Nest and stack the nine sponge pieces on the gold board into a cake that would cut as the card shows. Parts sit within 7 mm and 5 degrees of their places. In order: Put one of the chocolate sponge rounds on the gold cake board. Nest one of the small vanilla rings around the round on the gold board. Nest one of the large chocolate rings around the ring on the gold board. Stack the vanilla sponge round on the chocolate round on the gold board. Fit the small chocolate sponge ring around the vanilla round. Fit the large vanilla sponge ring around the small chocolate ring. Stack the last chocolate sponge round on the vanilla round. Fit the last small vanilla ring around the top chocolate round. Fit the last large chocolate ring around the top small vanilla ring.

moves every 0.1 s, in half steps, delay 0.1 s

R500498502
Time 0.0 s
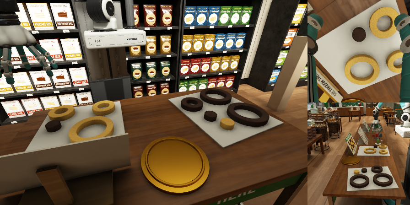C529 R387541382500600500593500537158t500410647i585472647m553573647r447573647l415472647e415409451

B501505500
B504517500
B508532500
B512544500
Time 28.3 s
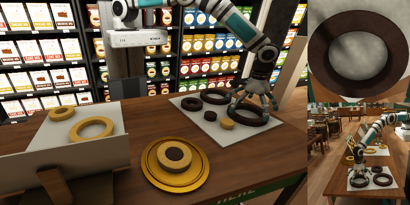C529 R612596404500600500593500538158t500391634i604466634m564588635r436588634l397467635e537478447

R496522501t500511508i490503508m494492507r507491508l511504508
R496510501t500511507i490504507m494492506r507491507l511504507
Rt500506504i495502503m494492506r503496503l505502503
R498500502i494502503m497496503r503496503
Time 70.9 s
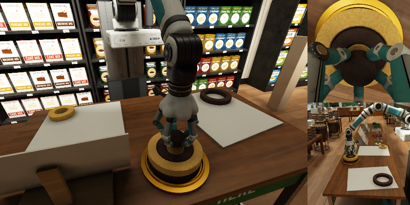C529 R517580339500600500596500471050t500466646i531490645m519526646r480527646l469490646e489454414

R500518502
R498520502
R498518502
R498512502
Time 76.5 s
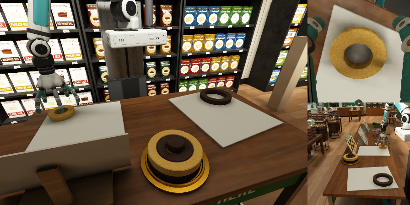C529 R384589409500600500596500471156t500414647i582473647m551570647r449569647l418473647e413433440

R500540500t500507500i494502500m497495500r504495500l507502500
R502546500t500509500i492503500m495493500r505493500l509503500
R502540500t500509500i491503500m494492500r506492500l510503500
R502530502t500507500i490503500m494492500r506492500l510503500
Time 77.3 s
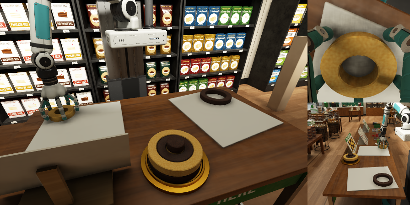C529 R384601409500600500596500471121t500430647i564479647m540555647r460554647l437479647e408443435

R502500502t500506500i496501500m498498500r502497500l500500499
Rt500497500m498497500r503496500l505502500
Rt500497500i495502500m497495500r504495500l507503500
Rt500498500
Rr503496500l506502500
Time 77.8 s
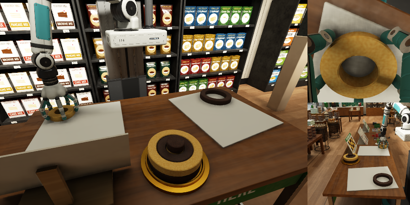C529 R384601409500600500596500471114t500433647i561480647m538551647r463551647l440480646e408443435

hold
hold
R502490500
R502484500
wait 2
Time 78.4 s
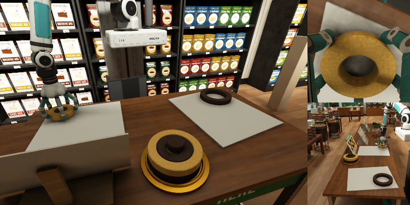C529 R384599409500600500596500471113t500433647i561480647m538551647r463551647l440480646e409442436

hold
R502488500
R506478499t500501500i494502500m496496500r503496500l506503500
R517464497t500502500i493502500m495495500r504495500l507503500
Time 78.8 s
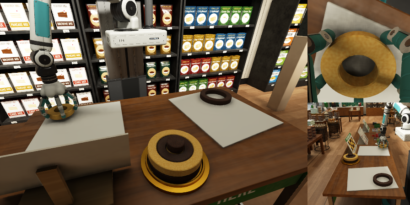C529 R384598409500600500596500471113t500433647i560480647m538550647r463551647l441480646e409441436

R530452492
R550448483i494503500r504495500
R572448477
R588454474
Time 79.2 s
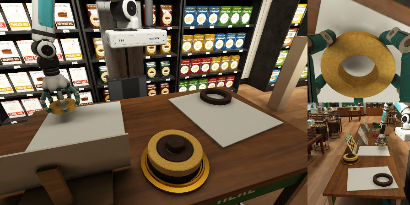C529 R392588406500600500596500471111t500434647i560480647m537550647r463550647l441480647e416433437

R597460472
R599468472
R601472472
R603476473i495502500
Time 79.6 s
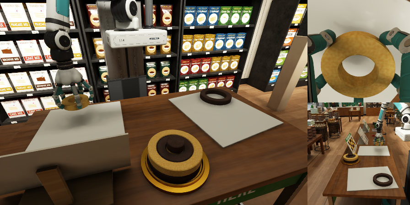C529 R414580399499600500596501471111t500434647i559480647m537550647r463550647l442480647e431425436

R603480473
R603482471
R603484471
R601484471
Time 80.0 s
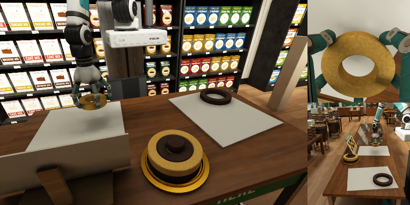C529 R437576392499600500596501471111t500434647i559480647m537549647r463550647l442480647e445421435

R602486469
R602490467
R601492464
R597492460
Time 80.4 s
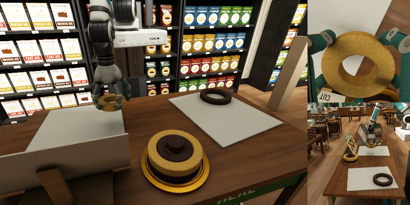C529 R460574385499600500596501471111t500434647i559480647m537549647r463550647l442480647e459421433

R596492455
R595494451
R591494448
R588496444
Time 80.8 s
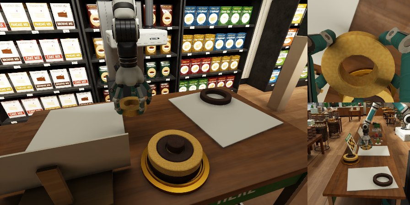C529 R481572374499600500596501471111t500434647i559480647m537549647r463550647l442480647e470424430

R585498439
R582500432
R579500428
R572502424
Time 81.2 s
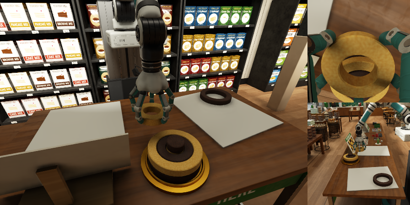C529 R500572360499600501596501471110t500434647i559480647m537549647r463550647l443480647e480432425

R566504423
R554506431
R540506442m497496500
R524508460
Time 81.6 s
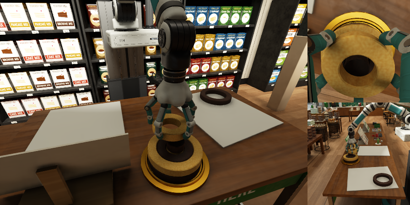C529 R514574343499600501596501471110t500434647i559480647m537549647r464550647l443480647e487445418

R513508476
R504504491
hold
hold
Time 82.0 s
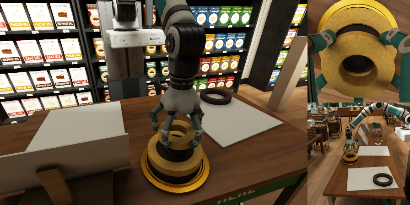C529 R517576339500600500596500471110t500433647i559480647m537549647r464550647l443480647e489451415

hold
hold
R496498501
R494498501
hold
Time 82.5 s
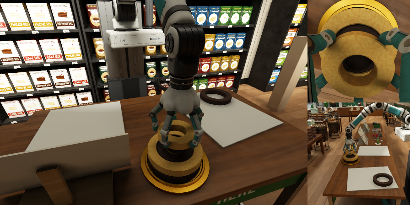C529 R517576339500600500596500471110t500433647i559480647m537549647r464550647l443480647e489451415

hold
Rm496497500
hold
R498500502
R497506504
R497512504
R497514504
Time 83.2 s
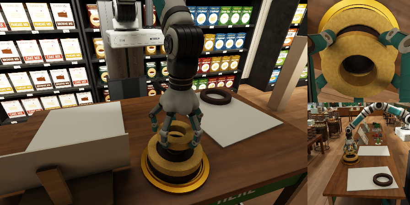C529 R517577339500600500596500471110t500433647i558480647m537549647r464550647l443480647e488452415

R498516502
R498520502
R498522502l505502500
R498520502
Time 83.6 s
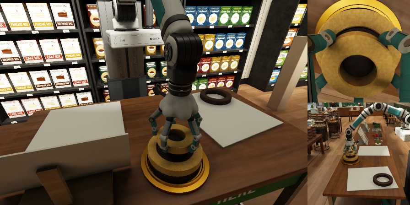C529 R517581339500600500596500471110t500433647i558480647m537549647r464550647l443480647e489454414

R498516502
R498510502
R498506502
hold
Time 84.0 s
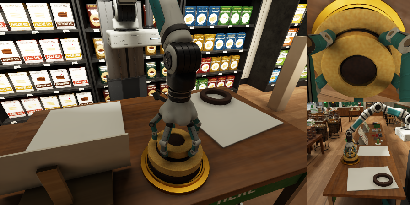C529 R517585339500600500596500471110t500434647i558480647m537549647r464550647l443480647e489457413

hold
hold
Ri497502500m497497500r503497500l504502500
R498500502i499501500m499499500r501499500l501501500
Rt500499500i501500500m500501500r500501500l499500500
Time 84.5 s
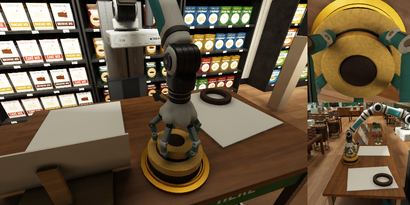C529 R517586339500600500596500471110t500434647i559480647m537549647r464550647l443480647e489457413

R498496502
R498490502t500498500i501500500m501501500r500501500l499500500
R498482502m501501500r499501500
R497466504t500497500i503499500m502502500r498502500l497499500
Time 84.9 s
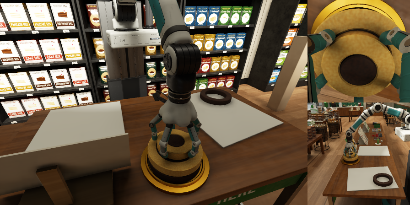C529 R517585339500600500596500471113t500432647i560480647m537550647r463551647l441480647e489457413

R502456509t500495500i506498500m504506500r496506500l492497500
R522462535t500492500i510497500m506509500r494508500l488497500
R540476567t500491500i511497500m507510500r493510500l488497500
R551486583t500490499i511497499m507510499r493510499l489497499
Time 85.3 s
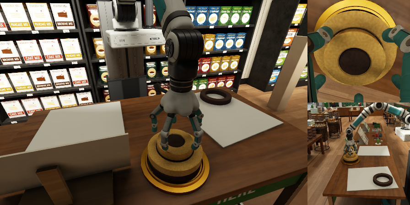C529 R519578342500600500596500471125t500427647i566478647m541556648r459556647l434478647e490450416

R554492588t500490499i511497499m506510499r493509499l489497499
R556496588t500491500i511497499m506509499r493509499l489497500
R554498588t500491499i511496499m506509499r493509499l489497499
R554498588t500490497i511497497m506509497r494509497l490497497
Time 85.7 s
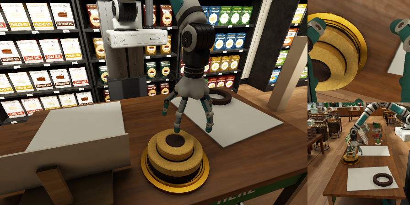C529 R531576361500600500596500471154t500414646i580474647m550568647r450568646l419474646e496441425

R554498588t500488494i510497495m506509495r494508495l491497495
R554500590t500489493i510497494m506509494r494509494l490497494
R554502588t500488492i511496492m507509492r493509492l489496492
R554502588t500490492i511496492m507509492r493510492l489496492
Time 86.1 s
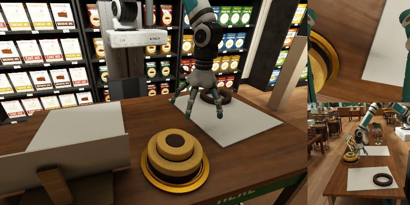C529 R544576381500600500596500471158t500400641i593470642m557579642r443579642l407470642e504436434

R554502588t500490491i512496492m508510492r493510492l488496492
R554504588t500490491i512496492m508510492r493510492l488496492
R554506588t500494494m505507494
R554506588t500497498
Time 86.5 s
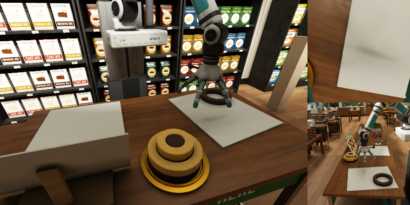C529 R557577400499600500596500471158t500387630i607465632m567591633r434591632l393465632e511434443

R553506587
R554508588
R554510588
R554510588
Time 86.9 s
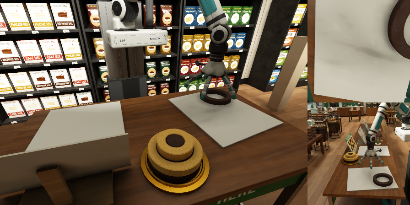C529 R570579419499600500596500471158t500384628i611464630m568594630r432593631l389464630e519434452

R553512587
R553516587
R551518583
R543522571
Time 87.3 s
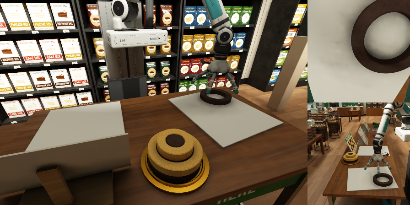C529 R582583439499600500596500471158t500384628i611464630m568594630r432593631l389464630e527437462

R534522555
R520520534
R509518518
R500510508
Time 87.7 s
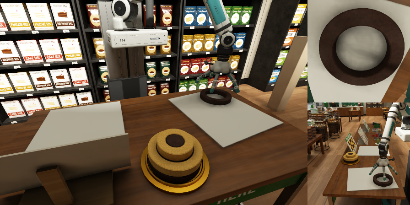C529 R591588451499600500596501471158t500384628i611464630m568594630r432593631l389464630e533443468

hold
hold
hold
R498518502t500503502i497501502m498497502r502497502l504501502
R498540502t500506505i493502504m495493504r505494504l508503504
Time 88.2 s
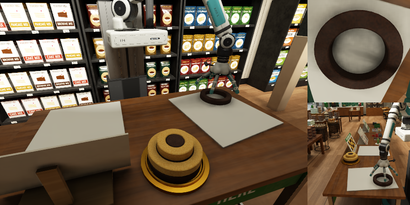C529 R591589452500600500596500471158t500384628i611464630m568594630r432593631l389464630e534444469

R498546502t500509508i490503507m494491507r506491507l510503507
R498540502t500511509i489503507m494492507r506491508l509503507
R498528502t500511508i489504507m494492507r507491508l510503507
R498516502t500511507i491503506m493491507r507491507l511504507
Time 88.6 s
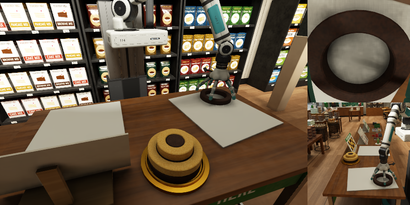C529 R591599452499600500596501471158t500393636i602467636m562585637r438585637l399467637e537451468

R496508501t500511507i491503506m493491507r504495504l510504507
Rt500508505i492503506m498497503r503496503l504501503
Rt500502501i497501502m498497502r499500500l499500499
R498500502t500496497i496501502m501501499r500500499
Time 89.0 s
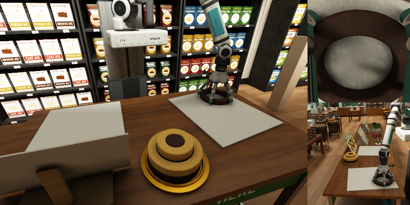C529 R591602452500600500596500471158t500406644i591470643m556577644r443578643l408470643e538453467

Rt500500499m496494503r504494503l508503504
Rt500504501i492503503m494491504r507491505l512504506
Rt500505502
R496500501
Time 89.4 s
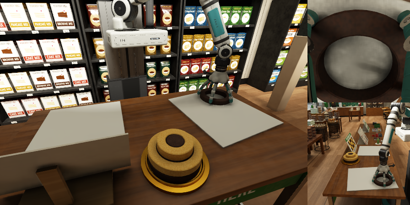C529 R591602452500600500596500471158t500405643i589471644m556576644r444577643l409470644e538453467

hold
R496492501
R494480499
R492464490m494494503l507503503
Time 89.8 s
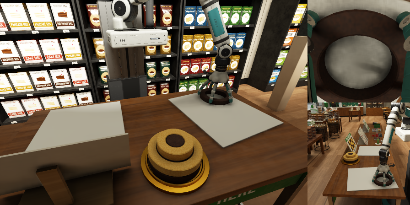C529 R591601452500600500596500471158t500406643i588471645m555575645r445576644l411471645e538452468

R484450479m494495503r504493503
R473442462
R462442446
R452448432
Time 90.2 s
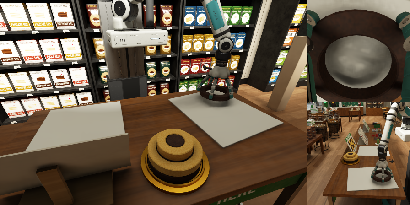C529 R588592447500600500596500471158t500406643i587471645m555574645r445576644l412471645e533444465

R448454423
R444462418
R442468418
R442472418
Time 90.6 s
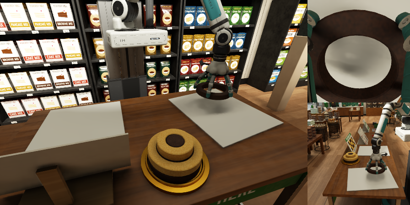C529 R577582430500600500596500471158t500406643i587471645m554574645r445576644l412471645e524436457

R443474416
R443478416i496501502m496495503r504495503l505503502
R443482416i497501502m496496503l504502502
R441484415
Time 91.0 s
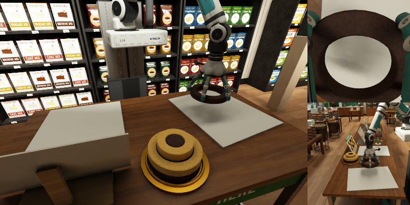C529 R564577411500600501596500471158t500406643i587471645m554574645r445576644l412471645e515433448

R441486415t500503502i495502502m495495502r505494503l505503502
R441486415
R441488415i494503502
R441490413
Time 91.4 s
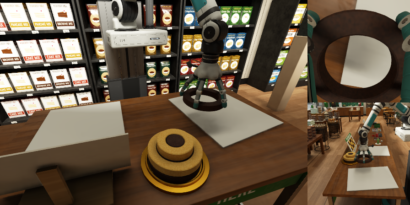C529 R552574392500600501596500471158t500406644i587471645m554574645r445576645l411471645e507433440

R441492413
R441494415t500503501i498501501m496496502r504495502l504502502
R441496415t500502501i499501501m497497502r503496502l503501502
R441496415t500502500i499501500r502497501l503501501
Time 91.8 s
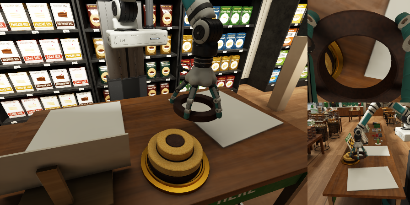C529 R539573373500600501596500471158t500406644i587471645m554574645r445576644l412471645e500436431

R441498415t500503501i496502501m496496502r503496502l505502502
R443500414t500504501i494503502m495495502r504495502l506503502
R442502418m495495503r505494503
R448504429
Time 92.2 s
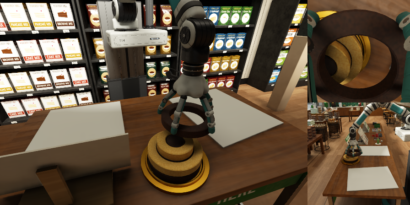C529 R526573353500600501596500471158t500406644i587471645m554574645r444576644l411471644e493443422

R460508443l506503503
R473510462m495494503
R484508479
R491502492i494502503
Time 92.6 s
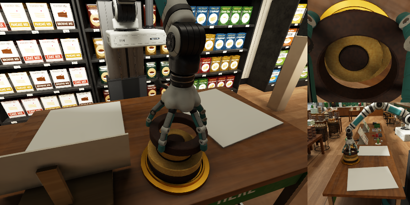C529 R518576340500600501596500471158t500406644i587471645m555575645r445576644l411471644e489450416

R496498499
R498498502
hold
hold
R497504504
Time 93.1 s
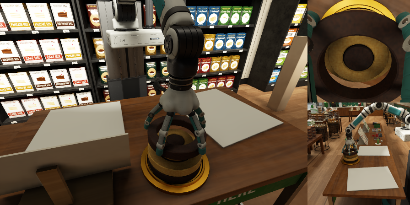C529 R517576339500600500596500471158t500406644i587471645m555574645r445576644l411471644e488451415

R497510506
R497514506
R497516504
R498518502
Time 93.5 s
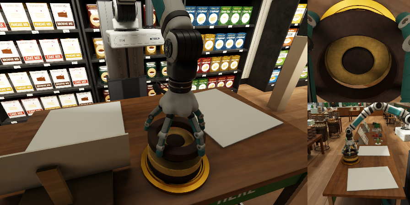C529 R517579339500600500596500471158t500406644i587471645m555574645r445576644l411471645e489452414

R498520500
R498522502
R498518502
R498512502
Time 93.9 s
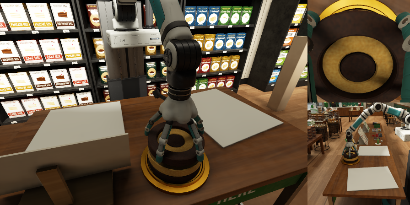C529 R517584339500600500596500471158t500406644i587471645m555574645r445576644l411471645e489456413

R498508502
hold
hold
R498500502t500503501i496501501m496496502r503496502l505502502
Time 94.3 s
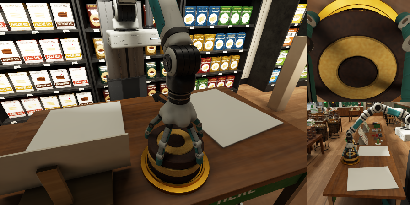C529 R517586339500600500596500471158t500406644i587471645m555574645r445576644l411471644e489457412

Rt500501501i499500501m499499501r501499501l502501501
Rt500499500i501500500m500501500r500501500l499500500
R498496502m500501500l499500500
R498492502t500499499i500500499m500500499r500500499l499500499
R498484502t500499499i501500499m501500499r500500499
R498466502t500497498i503499498m502502498r498502498l497499498
R497450506t500493496i507498496m504506496r495506496l494498496
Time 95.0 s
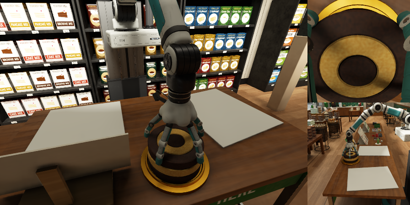C529 R517585339500600500596500471158t500405643i589471644m555576644r444577643l409470644e489456413

R491440527t500491494i510497493m506509493r494509493l491497494
R482438550
R468444569r498503497
R454456579i503499498
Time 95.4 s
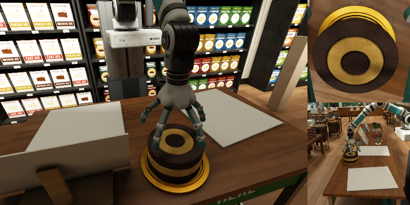C529 R515573345500600500596500471158t500396637i597468639m561583638r439584637l401468638e487444418

R439466576
R426474569
R419478564
R418480558
